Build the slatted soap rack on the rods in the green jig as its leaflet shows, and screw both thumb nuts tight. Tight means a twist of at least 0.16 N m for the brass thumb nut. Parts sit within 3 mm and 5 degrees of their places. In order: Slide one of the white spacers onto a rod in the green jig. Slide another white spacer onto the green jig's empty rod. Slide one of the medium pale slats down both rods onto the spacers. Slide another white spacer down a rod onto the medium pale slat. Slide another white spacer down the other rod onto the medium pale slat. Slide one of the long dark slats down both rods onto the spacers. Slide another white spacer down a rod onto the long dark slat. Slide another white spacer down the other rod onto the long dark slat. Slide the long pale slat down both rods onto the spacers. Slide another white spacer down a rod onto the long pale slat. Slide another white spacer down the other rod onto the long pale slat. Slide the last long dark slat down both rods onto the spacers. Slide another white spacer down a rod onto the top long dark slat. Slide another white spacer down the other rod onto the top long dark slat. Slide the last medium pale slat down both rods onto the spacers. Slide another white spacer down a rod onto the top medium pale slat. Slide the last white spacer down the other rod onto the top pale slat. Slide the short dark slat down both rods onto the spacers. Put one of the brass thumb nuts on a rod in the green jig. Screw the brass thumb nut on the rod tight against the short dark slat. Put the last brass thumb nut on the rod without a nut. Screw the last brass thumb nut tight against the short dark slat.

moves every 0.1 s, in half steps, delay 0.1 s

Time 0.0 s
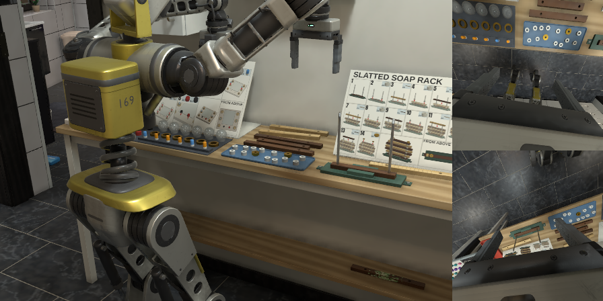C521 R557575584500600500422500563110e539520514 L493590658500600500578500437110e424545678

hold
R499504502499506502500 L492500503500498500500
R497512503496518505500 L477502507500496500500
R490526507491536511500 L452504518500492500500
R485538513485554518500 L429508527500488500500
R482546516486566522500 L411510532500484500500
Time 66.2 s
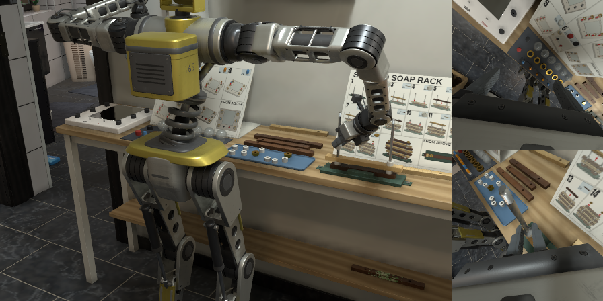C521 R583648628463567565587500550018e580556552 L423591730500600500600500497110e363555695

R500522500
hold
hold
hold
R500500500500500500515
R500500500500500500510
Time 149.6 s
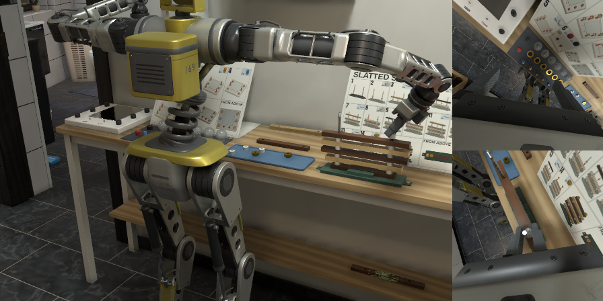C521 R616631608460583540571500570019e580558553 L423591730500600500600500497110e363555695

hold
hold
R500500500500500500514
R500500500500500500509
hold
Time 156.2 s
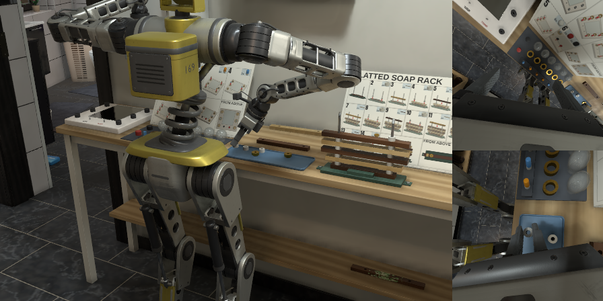C521 R504654669446583515526500596019e586583618 L423591730500600500600500497110e363555695

R577446460
R580446459
R580448459
R579448461
R579446461
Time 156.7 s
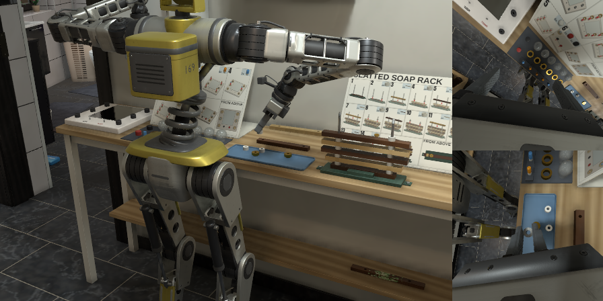C521 R525639658446583515527499596019e593569593 L423591730500600500600500497110e363555695

R579446461
R579448461
R580448459
R580446459
R582446460
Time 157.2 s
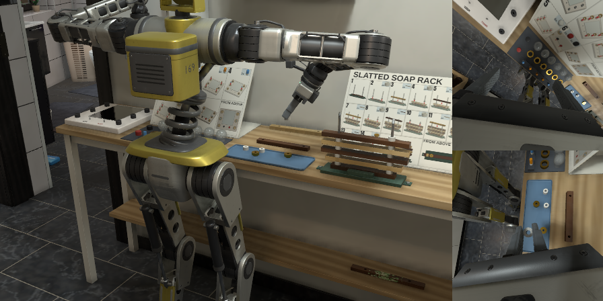C521 R547624647446583515527499596019e589561569 L423591730500600500600500497110e363555695

R582448460
R582450460
R582462460
R584478459
R587500458
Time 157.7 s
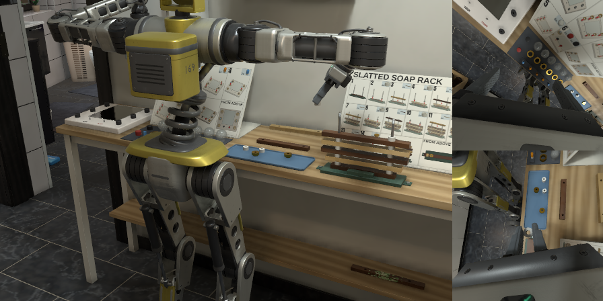C521 R569610635446583515526499596019e583558557 L423591730500600500600500497110e363555695

R584514459
R565516468
R542512480
R520508489
hold
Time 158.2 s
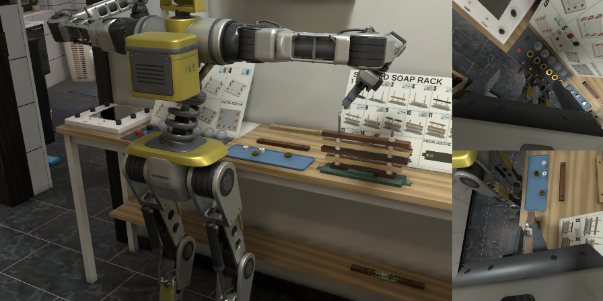C521 R588612626446583515526500596019e582558555 L423591730500600500600500497110e363555695

hold
hold
hold
R489502504
R480502506
R475502506
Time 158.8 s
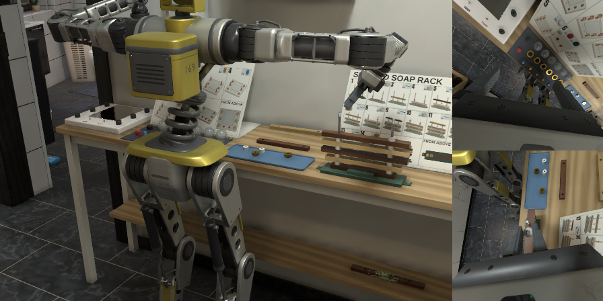C521 R587613626446583515526500596019e582557555 L423591730500600500600500497110e363555695

R475502506
R482504505
R489504504e501506498
R497506503e502506501
R500508500e502502501
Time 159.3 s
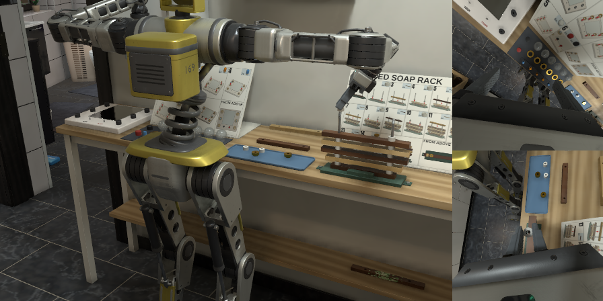C521 R582614627446583515526500596019e581558554 L423591730500600500600500497110e363556695

R500512500e504500502
R500512500e504500502
Re502500501
R500502500
hold
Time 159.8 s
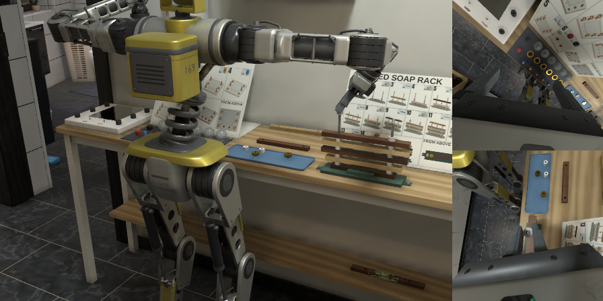C521 R582616627446583515526500596019e582558555 L423591730500600500600500497110e363556695

hold
R500520500
R500540500
R501558498
R501566498
R500550500
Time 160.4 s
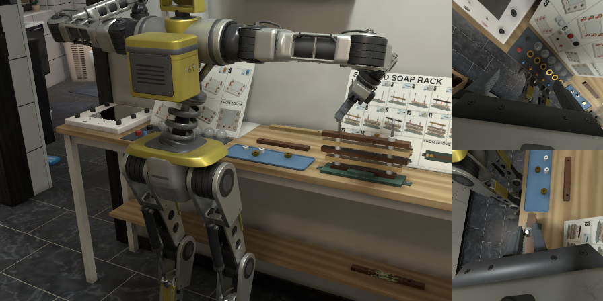C521 R582626627446583515526500596019e583559557 L423591730500600500600500497110e363556695

R502526501
hold
R500502500
hold
hold
R500500500500500500514
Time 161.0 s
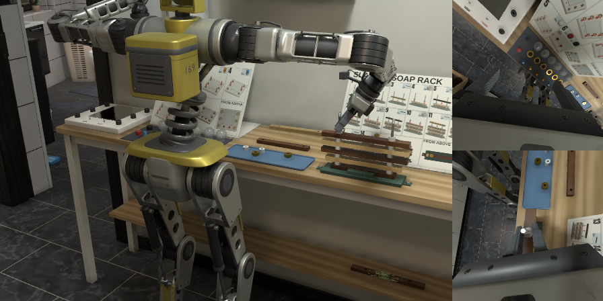C521 R582631627446583515526500596019e584559558 L423591730500600500600500497110e363556695

R500500500500500500509
hold
hold
R500496500
R500480500
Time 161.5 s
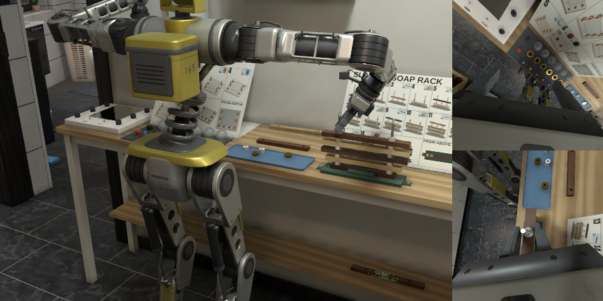C521 R582631627446583515526500596028e584559558 L423591730500600500600500497110e363556695

R500460500
R499434502
R495420506497504501504
R483442523496512505500
R472478542497520507500
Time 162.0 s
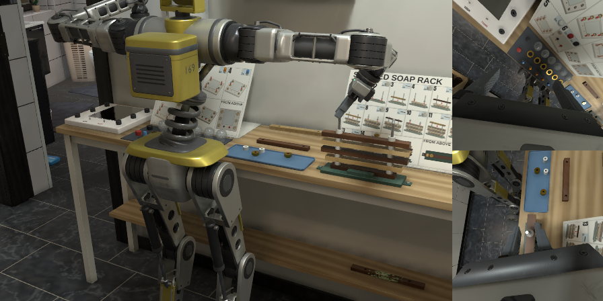C521 R582618628446583515528500596032e582558555 L423591730500600500600500497110e363556695

R461508562495526511500
R455528572492530512500
R450538576492534512500
R450538576494534513500
R451536574496534514500e520508544
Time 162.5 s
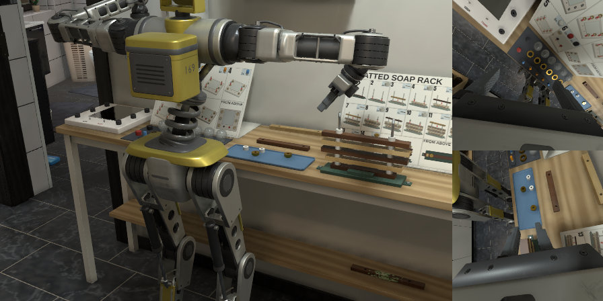C521 R571620645444579524550509586032e586560563 L423591730500600500600500497110e363556695

R453536575496536514500e521506547
R456538574497536512500e517508549
R459536576497534512500
R464532580499534513500
R471532584501534513500
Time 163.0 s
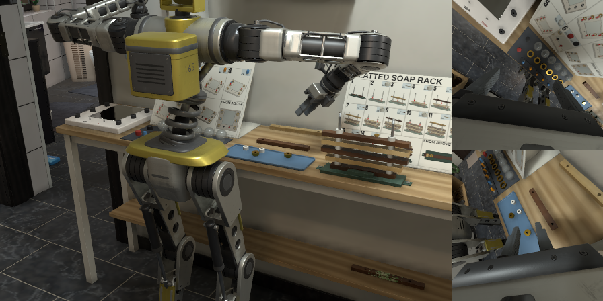C521 R558630665444573539573521565032e591563577 L423591730500600500600500497110e363555695

R475530585501534513500
R479530585501536513500
R481530586501536512500
R481530586501536512500
R482528588503536512500
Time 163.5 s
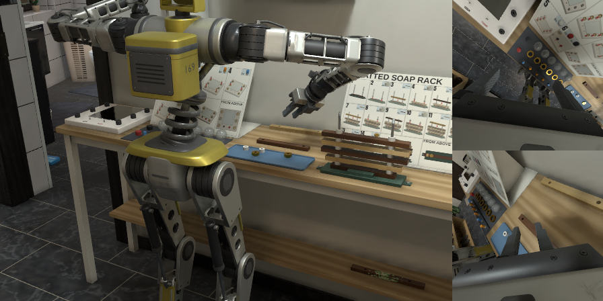C521 R551639691452566558587533536032e593570599 L423591730500600500600500497110e363555695

R482528588504534511500
R483530587506534511500
R486528586506536511500e468464624
R486526584507536510500e457470621
R492524580506534507500e453498595
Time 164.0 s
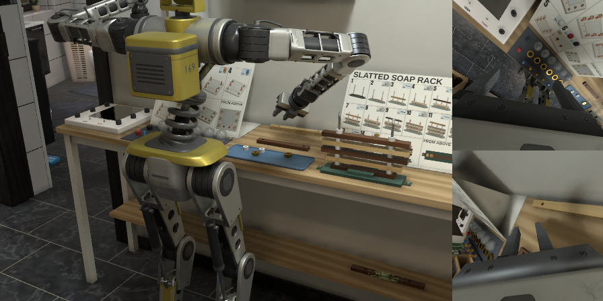C521 R545646715466558574590543508032e586566628 L423591730500600500600500497110e363556695

R493520560504526506500
R496516538503516503500
R498508519502508501500
hold
hold
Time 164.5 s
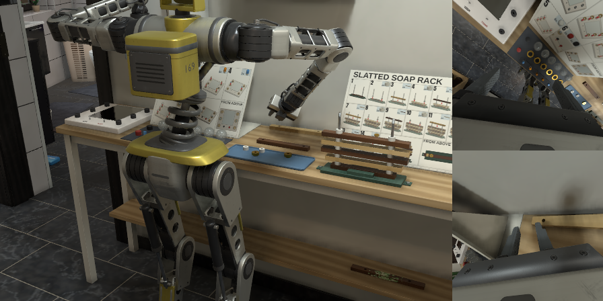C521 R543650727476555580588547494032e580569638 L423591730500600500600500497110e363555695

hold
hold
R502512516
R501524531
R502530538
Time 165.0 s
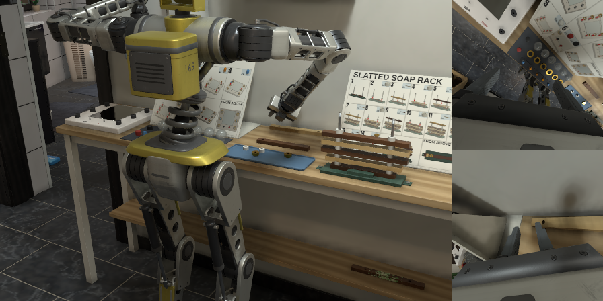C521 R544652729477555580588547494032e579570638 L423591730500600500600500497110e363555695

R503530537
R503526523
R499520506
R496510494
R494504484
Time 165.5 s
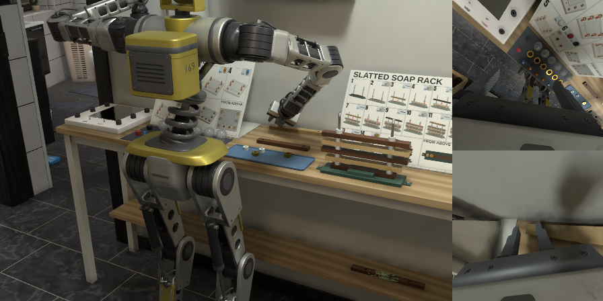C521 R544659735476555580588547494032e575581639 L423591730500600500600500497110e363555695

R491502476
R488502468
R489500466
R488500468
R491494481
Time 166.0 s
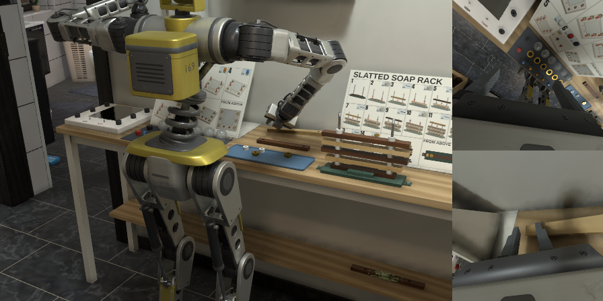C521 R541659727477554581588547494032e577577638 L423591730500600500600500497110e363555695

R497486488
R499472478e519482482
R498464462e529472469
R498466462e527474468
R499476469e519486473
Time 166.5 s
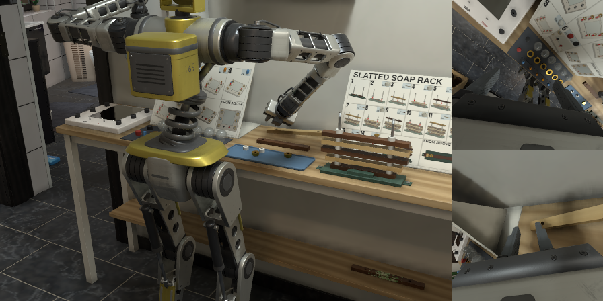C521 R540652719477555580588547494032e583571633 L423591730500600500600500497110e363556695

R497488483
R498496495
hold
hold
hold
R507500503496510498524e495494511
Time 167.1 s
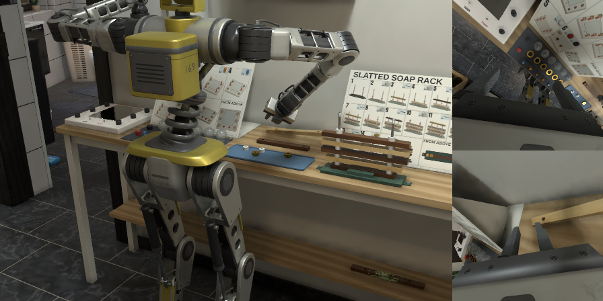C521 R540650717477555580588547494032e584570631 L423591730500600500600500497110e363555695

R515502505491522496500e488480527
R524502504481536494500e475452550
R538504504473552492500e464452561
R545504503468562492500e468470547
R542506499465564495500e474498532
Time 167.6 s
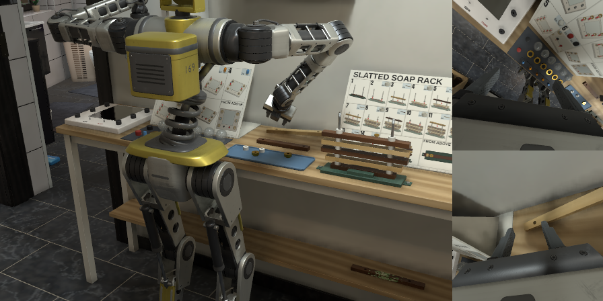C521 R546651718505567574582539459056e578562642 L423591730500600500600500497110e363555695

R538504498464566501500e483518519
R536506494464566508500e479518521
R534506493466566513500e471510531
R530504496471566515500
R528502495474566519500
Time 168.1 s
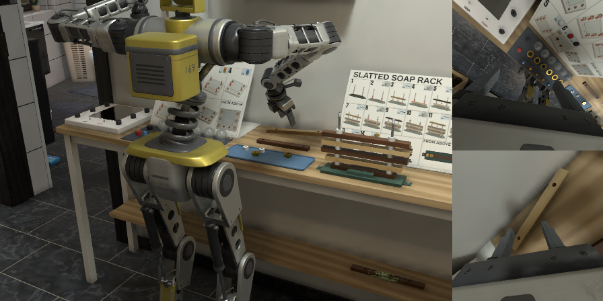C521 R557652717535587534538520410056e571565649 L423591730500600500600500497110e363556695

R524502495477564522500
R519502497480562524500
R517502497483556523500
R513500499489542519500
R509500500494526513500
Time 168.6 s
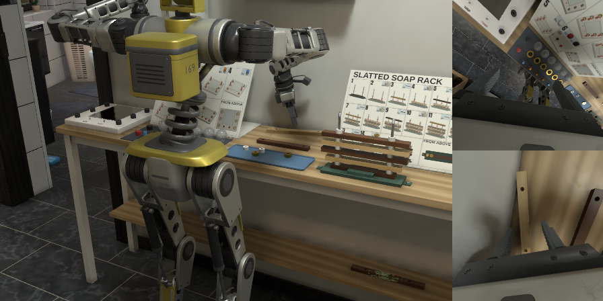C521 R563652716524597498480503402056e565571653 L423591730500600500600500497110e363556695

R503500499498512505500
R504500500
hold
hold
hold
R504510502
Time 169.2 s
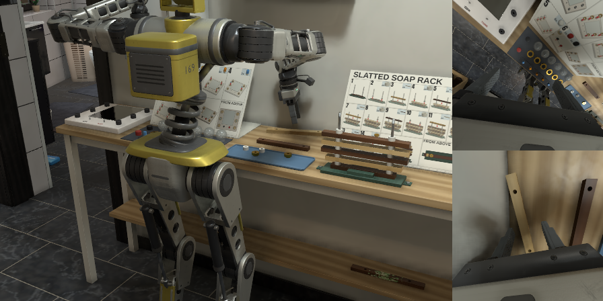C521 R563652716519598494472500404056e565571653 L423591730500600500600500497110e363556695

R505522502
R505540502498500499500
R505548502
R505546502
R505536502
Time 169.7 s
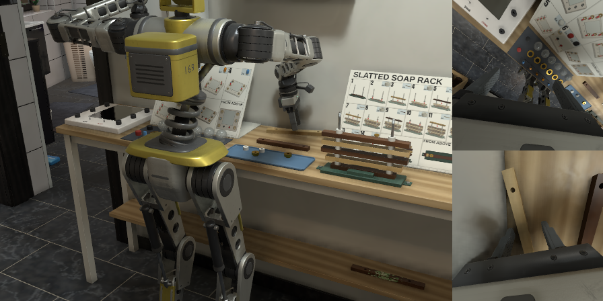C521 R563660716521598495472502404056e562576654 L423591729500600500600500497110e363556695

R504526502
R504520502
hold
hold
R504504500495500502460
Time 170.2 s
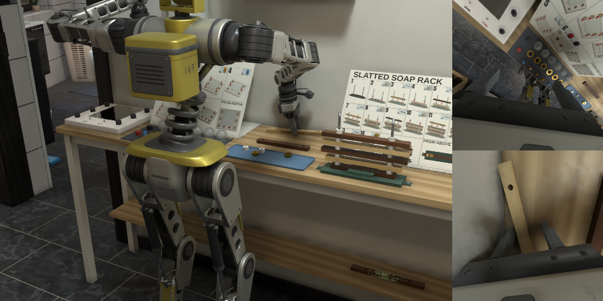C521 R563664716521598496472503404056e560579654 L423591729500600500600500497110e363556695

R504504500495500502460e490498508
R504504500495500502462
R504502502
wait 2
R501492498
R496482494
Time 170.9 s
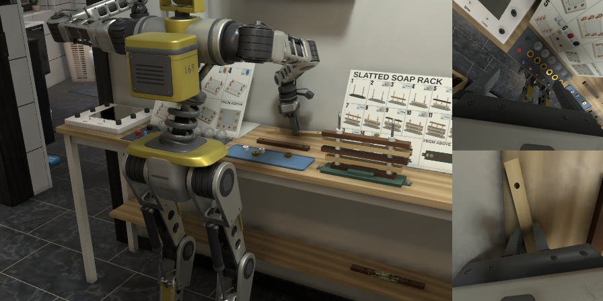C521 R563665716521598496472502404023e560578655 L423591729500600500600500497110e363556695

R485474480
R471470458
R472470435500502500500
R480470418499504502500
R489470407497506501500e560460446
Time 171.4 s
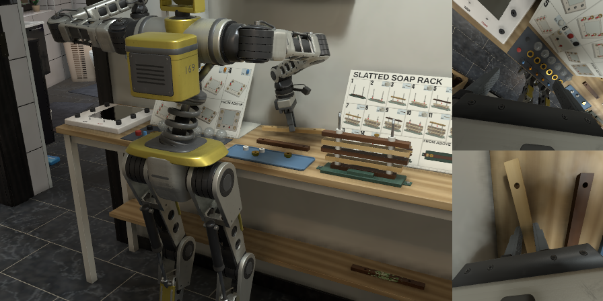C521 R558657705521598495471501404023e572571647 L423591730500600500600500497110e363556695

R495468399497506501500e554462443
R496466397500506500500e555464432
R500466399500506500500e549470430
R516462406497508501500e544470426
R533452418497508501500
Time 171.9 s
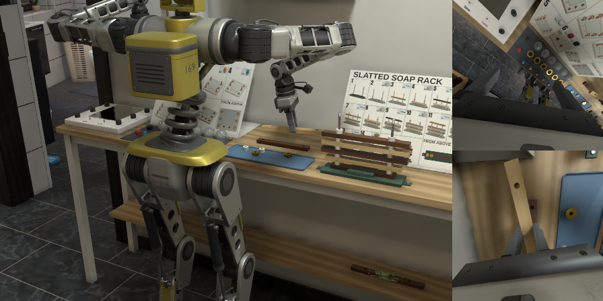C521 R557648678520598494466501406023e586561628 L423591730500600500600500497110e363556695

R551446431498506499500
R565442439498506499500
R570440442498508499500
R569440443500506500500
R569438443500506500500
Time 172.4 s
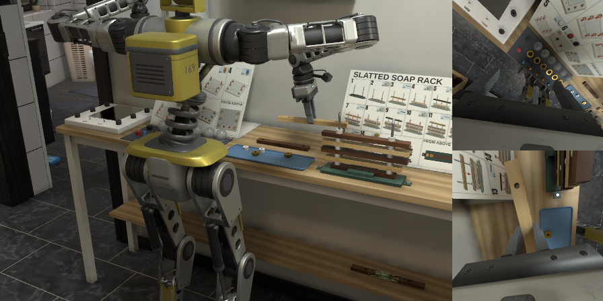C521 R571634662520598492460501409023e593555607 L423591730500600500600500497110e363556695

R571438444498508499500
R571440444498508499500e494492412
R569440443498506499500e489496418
R569440443498506499500e485504425
R569440445500508500500e483510435
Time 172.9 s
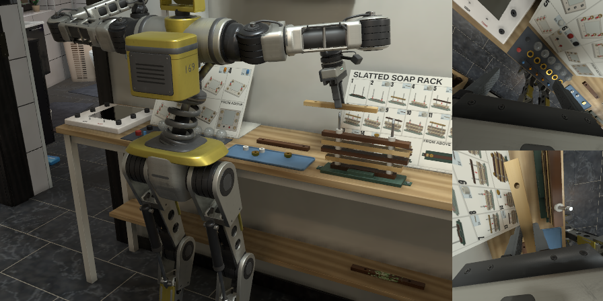C521 R590617646519598491454501411023e592552581 L423591730500600500600500497110e363555695

R570440446500508500500
R568444447498506499500
R551458459498504499500
R531472475
R516486490
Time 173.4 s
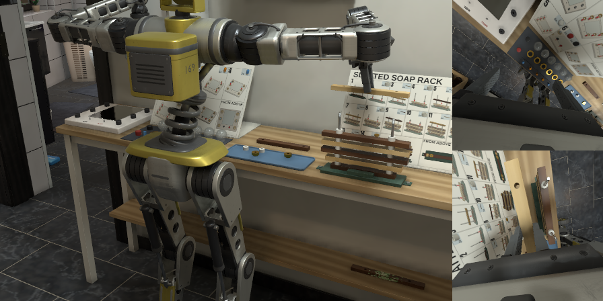C521 R608602632518598490449500414023e588555567 L423591730500600500600500497110e363555695

R505494498501502498500
hold
R500500500500500500500
hold
hold
R490516484
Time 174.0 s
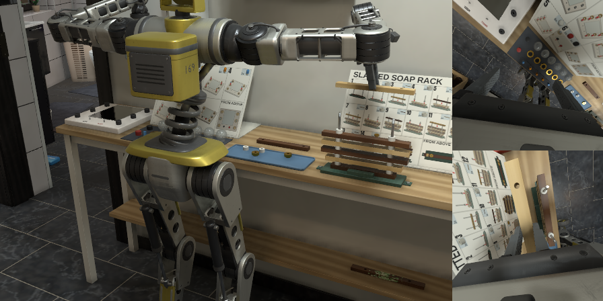C521 R610600630518598490449500414023e587556566 L423591730500600500600500497110e363555695

R478532466
R473540453
R472542450
R473540457499500502500
R480532467
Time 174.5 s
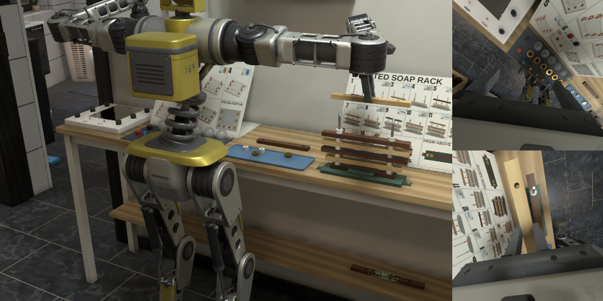C521 R604609621518598490449501414023e582561556 L423591730500600500600500497110e363555695

R489522482
R493516490
R497512497
R500512500
R500514500
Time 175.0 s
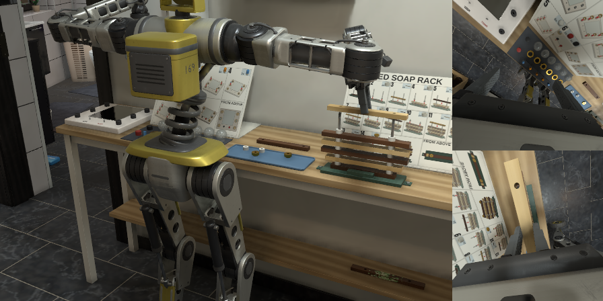C521 R601615616518598489449500414023e579563551 L423591730500600500600500497110e363555695

R500512500
R500506500
hold
R500500500
hold
R500502500
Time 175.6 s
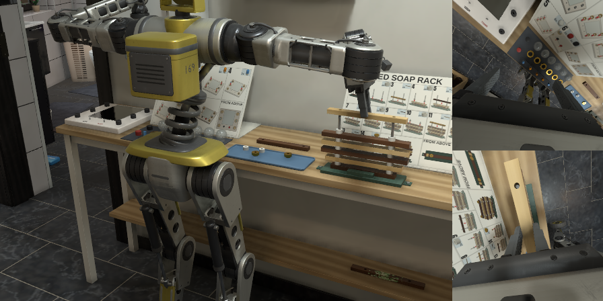C521 R601617616518598489449500414023e579563551 L423591730500600500600500497110e363555695

R500516500
R500532500
R500546500e501502503
R500550500e502506505
R500536500
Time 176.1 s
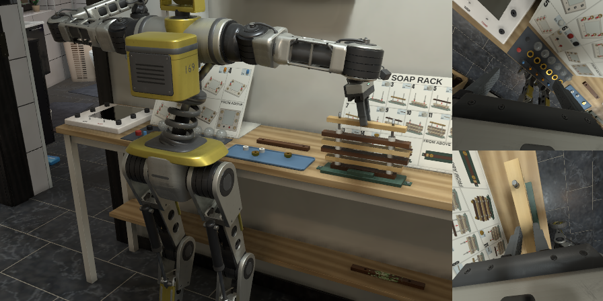C521 R601627616517598489448500414023e579564552 L423591730500600500600500497110e363555695

R500518500
R500506500
hold
hold
hold
R500502500500500500514
